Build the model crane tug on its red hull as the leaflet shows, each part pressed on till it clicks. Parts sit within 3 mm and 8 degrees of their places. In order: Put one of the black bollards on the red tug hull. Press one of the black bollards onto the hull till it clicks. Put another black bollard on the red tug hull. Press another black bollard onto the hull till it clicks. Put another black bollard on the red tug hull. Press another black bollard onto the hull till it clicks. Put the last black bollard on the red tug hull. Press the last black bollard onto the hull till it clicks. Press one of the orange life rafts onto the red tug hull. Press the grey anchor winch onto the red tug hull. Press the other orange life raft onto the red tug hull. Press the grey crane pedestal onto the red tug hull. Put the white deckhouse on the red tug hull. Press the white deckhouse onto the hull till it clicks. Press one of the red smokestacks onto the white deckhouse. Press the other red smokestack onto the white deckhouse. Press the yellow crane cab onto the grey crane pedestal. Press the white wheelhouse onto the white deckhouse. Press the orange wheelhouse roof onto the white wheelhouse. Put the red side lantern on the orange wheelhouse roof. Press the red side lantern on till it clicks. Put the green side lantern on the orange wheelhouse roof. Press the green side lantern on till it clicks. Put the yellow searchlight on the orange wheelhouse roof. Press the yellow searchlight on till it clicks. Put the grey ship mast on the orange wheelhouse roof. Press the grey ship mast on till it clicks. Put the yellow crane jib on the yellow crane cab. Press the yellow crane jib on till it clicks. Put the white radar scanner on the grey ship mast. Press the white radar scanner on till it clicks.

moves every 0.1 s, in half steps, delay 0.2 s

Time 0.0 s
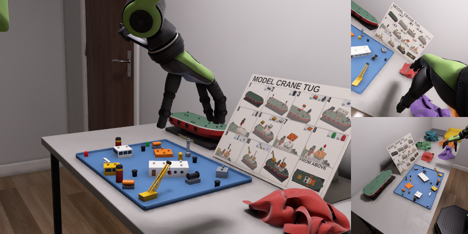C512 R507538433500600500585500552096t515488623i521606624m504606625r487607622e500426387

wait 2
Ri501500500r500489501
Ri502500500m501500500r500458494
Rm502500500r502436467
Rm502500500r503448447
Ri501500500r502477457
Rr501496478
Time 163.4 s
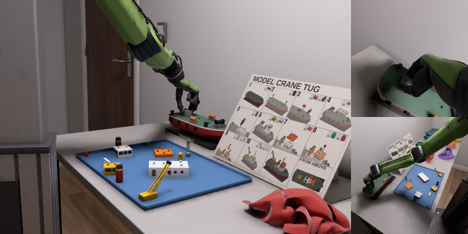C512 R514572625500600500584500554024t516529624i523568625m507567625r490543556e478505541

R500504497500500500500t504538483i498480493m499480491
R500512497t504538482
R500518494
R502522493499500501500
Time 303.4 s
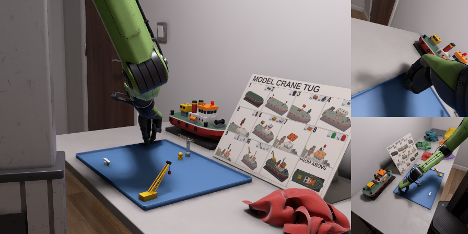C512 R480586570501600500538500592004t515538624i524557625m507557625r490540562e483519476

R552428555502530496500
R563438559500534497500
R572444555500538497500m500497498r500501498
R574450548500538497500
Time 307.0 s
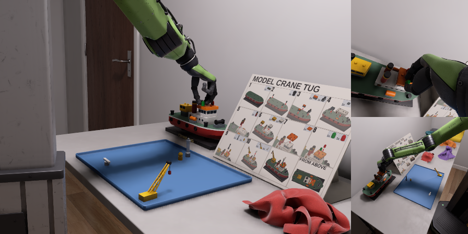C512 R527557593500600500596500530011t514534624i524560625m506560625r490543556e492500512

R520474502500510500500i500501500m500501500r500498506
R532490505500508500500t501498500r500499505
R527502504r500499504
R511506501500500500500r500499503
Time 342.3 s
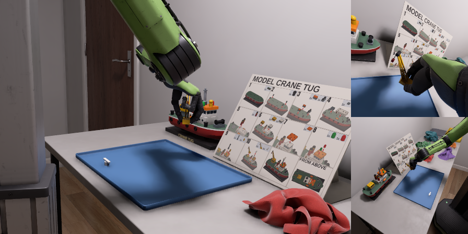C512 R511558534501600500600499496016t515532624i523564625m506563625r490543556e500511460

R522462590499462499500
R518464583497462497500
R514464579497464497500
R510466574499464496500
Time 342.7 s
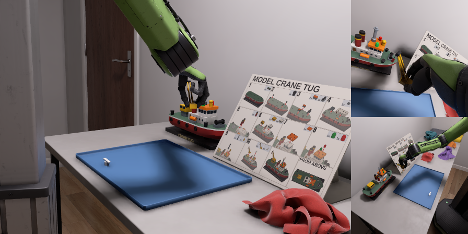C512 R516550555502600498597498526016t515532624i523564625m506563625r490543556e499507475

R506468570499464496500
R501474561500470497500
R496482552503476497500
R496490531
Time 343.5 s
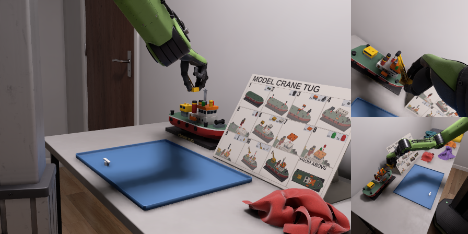C512 R518542574506600499584496553016t515532624i523564625m506563625r490543556e496503487

hold
R499500501500500500500 B507500499
B520500498
B535500496
B547500494
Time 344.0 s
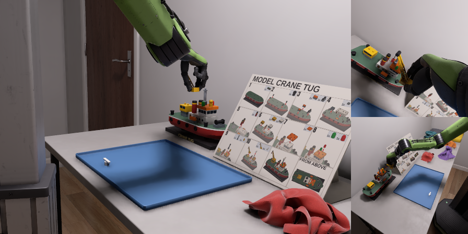C512 R517542575506600499584495553016t515532624i523564625m506563625r490543556e496503488

B556500493
B561499493
B563499493
B562499494
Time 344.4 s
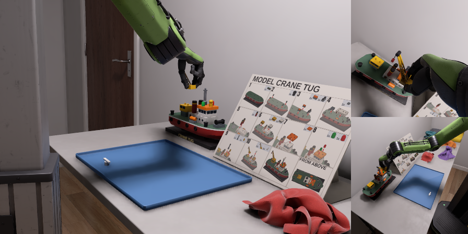C512 R515542592506600499585496553016t515532624i523564625m506563625r490543556e493503505

B557500496
B548500497
R500498497 B536500497
B522500497
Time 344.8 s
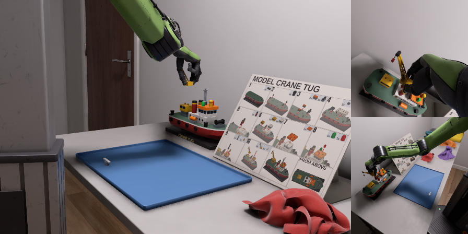C512 R514542615506600499586496551016t515532624i523564625m506563625r490543556e490503528

hold
hold
hold
hold
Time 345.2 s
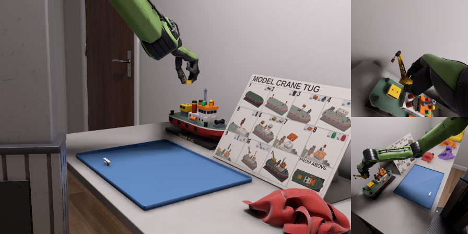C512 R514542625506600498586496550016t515532624i523564625m506563625r490543556e489503538

hold
hold
hold
hold
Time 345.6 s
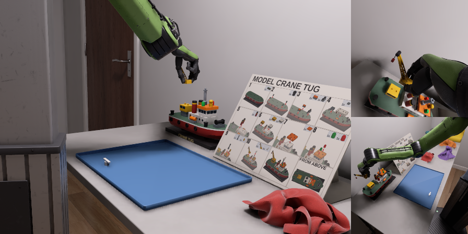C512 R514542624506600499586496550016t515532624i523564625m506563625r490543556e489503538

R501528499501498501500
R503560500500496503500
R504578499500496506500
R504572499503498506500
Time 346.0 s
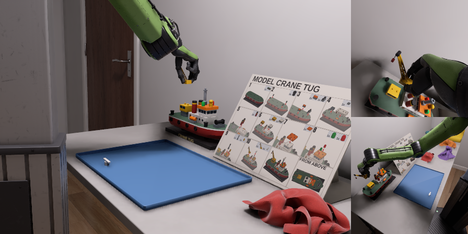C512 R514544624506600499586496551016t515532624i523564625m506563625r490543556e489504538

R501558499501498504500
R501540499501498504500
R500526500
R499518499
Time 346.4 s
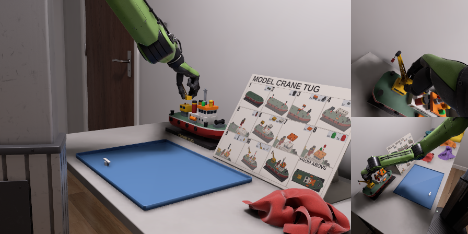C512 R514559624502600499585499553016t515532624i523564625m506563625r490543556e486506537

hold
hold
R500500500
hold
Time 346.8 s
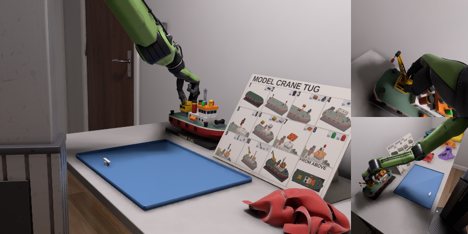C512 R515563624501600500585500553016t515532624i523564625m506563625r490543556e485507537

Rt502520493i499490497m499489496
Rt500507498i500497499m500496499
Rt500499500i500501500m500501500
Rt500498500i500502500m500502500
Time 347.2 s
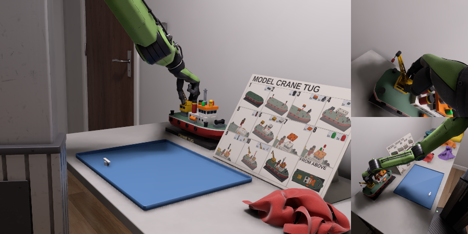C512 R515563624501600500585499553016t515532624i523564625m506563625r490543556e485507537

Rt500497500i500503500m500503500
Rt500497500i500503500m500503500
hold
Rt500497500i499500500r500498504
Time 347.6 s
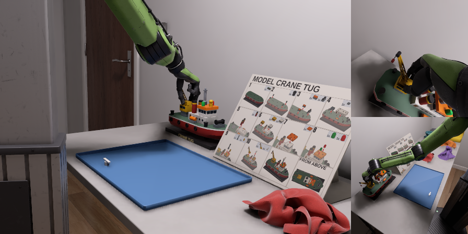C512 R515563624501600500585499553021t515529624i524566625m506566626r490543556e485507537

R499498499i500499500r500499505
R499486499500504500500r500499505
R503474500500508500500i501500500r500499506
R522478509500510500500r500499505
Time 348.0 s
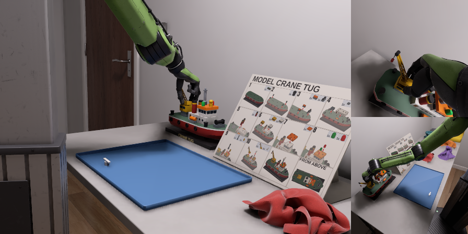C512 R514562624501600500585499553026t515526624i523567625m506568626r490541559e485507537

R539490515500508500500r500499504
R531502512
R513506504
R501510496
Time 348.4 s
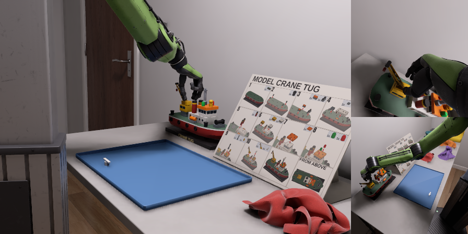C512 R519559626501600500588499548027t515526624i524567625m506568626r490540565e486504540

R500516492
R502524490t501500500
R504530487
R506530489
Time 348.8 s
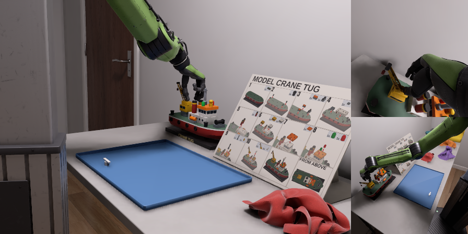C512 R520560626501600501588499548026t514527624i524567625m506568626r490540566e486504541

R507526490497500500500
R509510495t501497502
R509494497499502499500t502496502
R507490499499502499500t503495502
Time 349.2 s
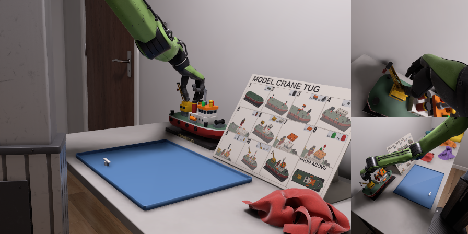C512 R519560626500600501588499548024t514528623i524567625m506568626r490540566e486504541

hold
Rt500499500
Rt499501499
hold
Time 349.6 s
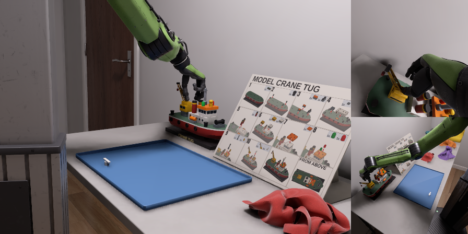C512 R520559627500600500588500547028t516524625i524567625m506568626r490540566e486504541

hold
R501502501
Rt500501500
R500500500
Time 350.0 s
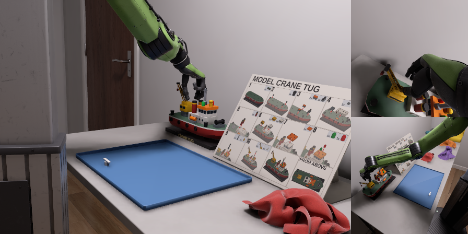C512 R520559626501600500588499547027t515525624i524567625m506568626r490540566e486504541

hold
R500500500
hold
R500486500t500501500i499499500m500498499
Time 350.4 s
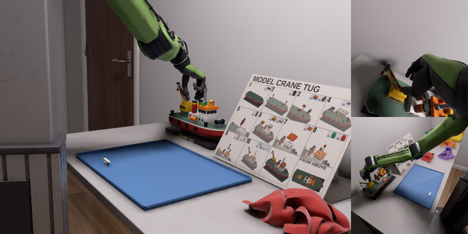C512 R520559626501600500588499547027t515526624i524567625m506568626r490540566e486504541

R499460499500502497500t500510498i499495499m500494498r500500499
R500432492500506494500t500502500i500499500m500498499r500500501
R503412477499514493500t501511497i499495498m500494498r500500499
R509414455502522490500t499497501i500500501m500501501r500500501
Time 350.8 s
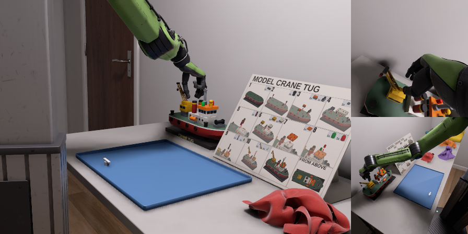C512 R520555626502600500588498547023t516528624i523566625m506566625r490540566e487503540

R517432431507528487500t500505499i500497500m500497500r500500499
R516460407513528485500t501512496i500494498m499494498r500500497
R510482393514526483500t500496501i500501500m500501500r500500501
R499500387513520485500m500504501
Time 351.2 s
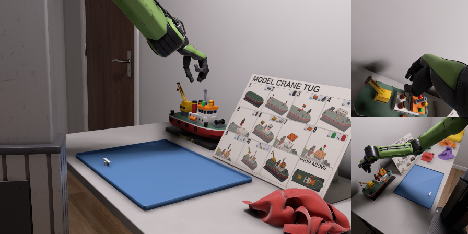C512 R523539618509600502594491534016t515533623i523564625m506563625r490540566e495501534

R489512388510516487500r500500502
R479522389506512492500
R475530393504508496500
R471534395503508500500
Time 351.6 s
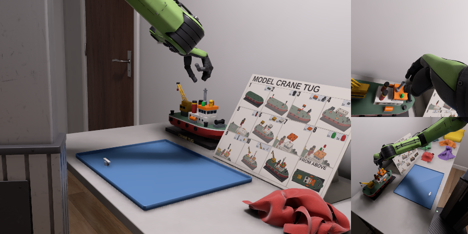C512 R524537595521597510596478518019t515530624i523564625m506564625r490540566e507497514

R471536395500508503500
R474538395499510504500
R478540396496512504500
R484540396494514506500
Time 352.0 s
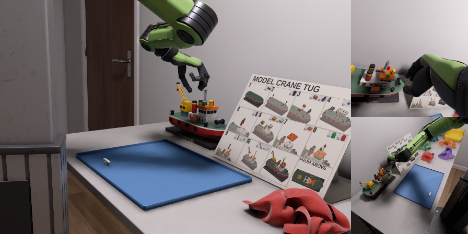C512 R518543574523597511596476512021t515529624i523564625m506565625r490540566e513490498

R486544396494518506500
R490552404494522508500
R492566416497526511500
R493572440500526511500
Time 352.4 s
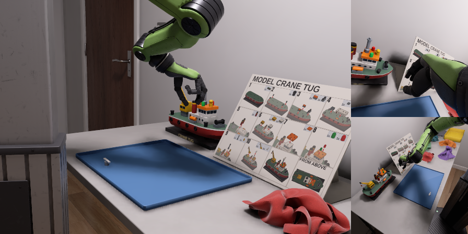C512 R515552552521598507598479503021t515529624i523564625m506565625r490540566e515486487

R495570469500522511500
R496552490500514508500
hold
R497506500
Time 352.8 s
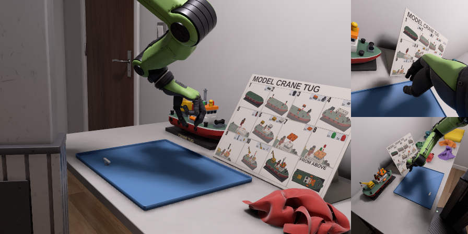C512 R514565539514599503598487486021t515529624i523564625m506565625r490540566e508492478

hold
hold
hold
hold
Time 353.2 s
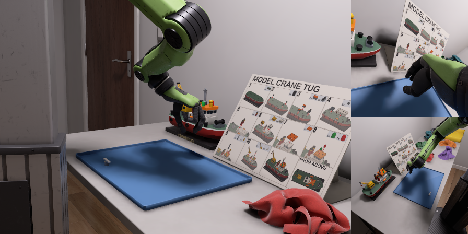C512 R513569538512599502598489483021t515529624i523564625m506565625r490540566e506494478

R500498500
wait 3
B497500500
B490500502
R499498499 B478500505
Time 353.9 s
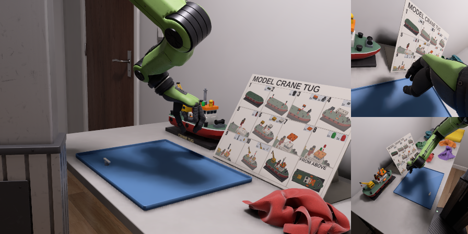C512 R513569538512599502598489483021t515529624i523564625m506565625r490540566e506494478

B466500508
B455500510
B446499512
B439499514
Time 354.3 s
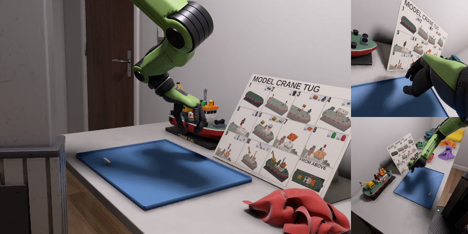C512 R514568530512599502598488485021t515529624i523564625m506565625r490540566e508494467

B435499514
B432499514
B432499514
B434499513
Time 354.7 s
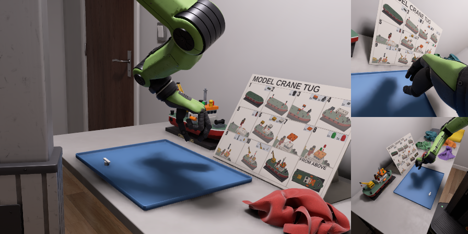C512 R516568511512599503599488488021t515529624i523564625m506565625r490540566e512494450

B439499512
R500500503500502500500 B445499511
B453499509
R500502503500500500500 B463500507
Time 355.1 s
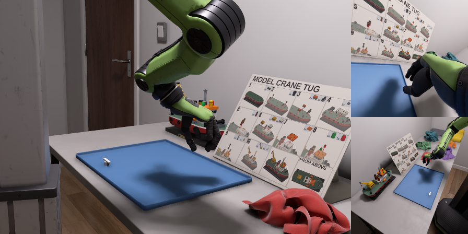C512 R519568488512599504599489492021t515529624i523564625m506565625r490540566e517494428

B474500504
B487500502
B496500504
R498500507 B501500512
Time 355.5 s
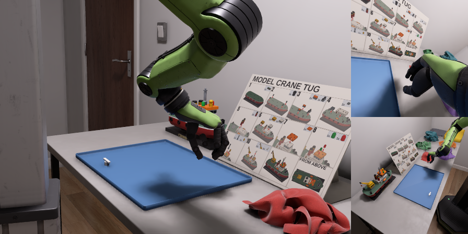C512 R522568474512599504599489493021t515529624i523564625m506565625r490540566e521494414

B501500525
B500500538
R497500500 B500500549
B500500559
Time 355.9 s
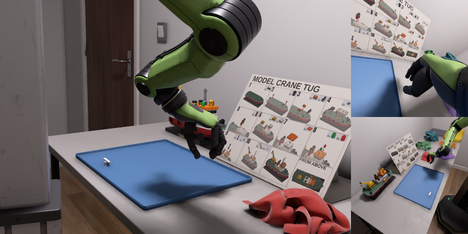C512 R519568478512599504599489497021t515529624i523564625m506565625r490540566e521494417

B500500567
B500500573
R498498501 B500500577
B500500580
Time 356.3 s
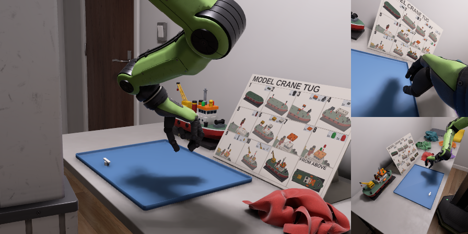C512 R505568493511599506598489513021t515529624i523564625m506565625r490540566e517494433

B500500581
B500500579
B500500574
R500500500 B500500568
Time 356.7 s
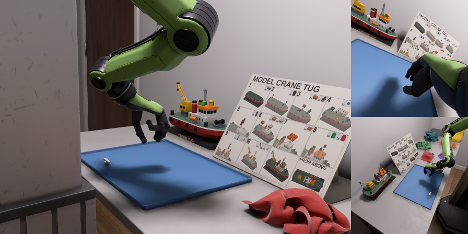C512 R479568512509599509592489538021t515529624i523564625m506565625r490540566e504494460

B500500560
B500500551
B500500540
B500500528
